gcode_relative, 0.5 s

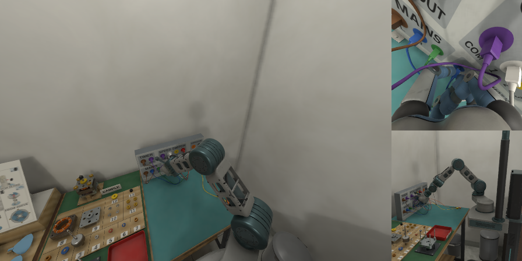R 689 28 85, 71 -2 -71, -2 -100 0, 7, tips 0 -16 157, -23 0 94, 0 10 157, 17 0 122. Base. Camera 21 126 762, 79 -35 -51, -41 -91 0

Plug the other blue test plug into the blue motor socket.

G91 G1 X0.0 Y0.0 Z0.0 A0.0 B0.0 C0.0 S27.3
M100 (thumb) 0.0 -17.0 2.7
M100 (middle) 0.0 21.3 6.4
